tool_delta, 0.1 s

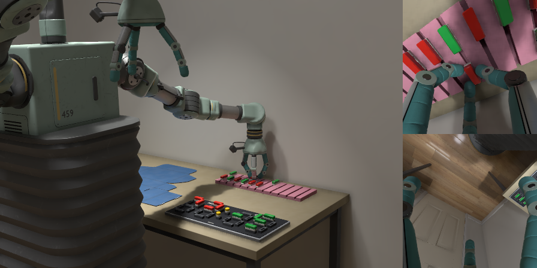R -119 83 1025, 0 100 0, 58 0 81, 142, tips 0 -82 147, 71 41 147, -71 41 147. L 186 560 1851, -1 100 0, -76 0 65, 21, tips 0 18 147, 16 -9 147, -17 -10 146. Base. Camera 590, -1 21 98, 100 3 0

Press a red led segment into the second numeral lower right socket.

R500500500 L500500500500500500491t500497500i495503500m504502500 B500500500
